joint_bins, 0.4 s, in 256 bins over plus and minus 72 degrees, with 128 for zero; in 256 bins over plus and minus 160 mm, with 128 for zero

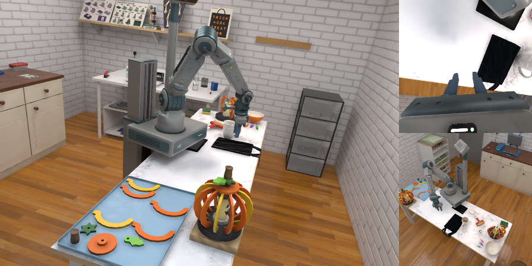R joints 31 32 65 133 -31 37 20, 364 178 171, -9 15 -98, -59 79 18, 33. Torso joints 569. Base. Camera 893 -1174 738, -45 81 -38, 85 52 11

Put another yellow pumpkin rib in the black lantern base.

150 131 124 128 129 141 108 76 129 128 128 128
